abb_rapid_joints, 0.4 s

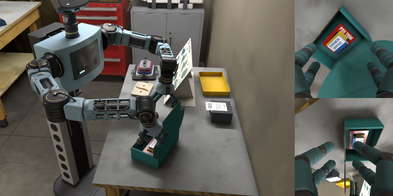R joints 91 36 -90 69 108 -80 -149, 581 -157 1033, -1 34 -94, -100 0 1, 30, tips 18 -23 131, 19 23 131, -19 23 132, -19 -23 131. L joints 74 33 -72 94 82 -91 -78, 495 81 1004, 1 -18 -98, 72 68 -12, 87, tips 19 52 131, 19 -52 131, -19 -52 131, -19 51 132. Torso joints 749. Base. Camera 983 -893 1826, -42 70 -58, 86 50 -1
T_ROB_R: MoveAbsJ [90.7,35.8,-90.4,68.5,107.9,-79.8,-148.7], vmax, fine, tool0;
T_ROB_R: g_MoveTo 30.0;
T_ROB_R: Set_thumb [18.3,-23.2,131.5];
T_ROB_R: Set_index [18.6,23.0,131.3];
T_ROB_R: Set_middle [-18.6,23.0,131.5];
T_ROB_R: Set_ring [-18.6,-23.1,131.2];
T_ROB_L: MoveAbsJ [73.7,32.7,-72.0,94.0,81.9,-90.6,-77.7], vmax, fine, tool0;
T_ROB_L: g_MoveTo 87.4;
T_ROB_L: Set_thumb [18.7,51.8,131.1];
T_ROB_L: Set_index [18.6,-51.8,131.3];
T_ROB_L: Set_middle [-18.6,-51.8,131.5];
T_ROB_L: Set_ring [-18.6,51.5,131.5];
Set_torso [749.1];
Set_base [0.0,0.0,0.0];

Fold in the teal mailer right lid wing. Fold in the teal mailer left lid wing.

T_ROB_R: g_MoveTo 29.8;
T_ROB_R: Set_index [18.6,22.9,131.4];
T_ROB_R: Set_middle [-18.6,22.7,131.9];
T_ROB_R: Set_ring [-18.6,-22.8,131.5];
T_ROB_L: MoveAbsJ [76.0,33.6,-65.7,70.9,89.7,-90.4,-142.7], vmax, fine, tool0;
T_ROB_L: Set_thumb [18.7,52.4,131.1];
T_ROB_L: Set_index [18.6,-51.6,131.3];
T_ROB_L: Set_middle [-18.6,-51.6,131.5];
T_ROB_L: Set_ring [-18.6,51.8,131.5];
Set_base [0.2,0.0,0.0];
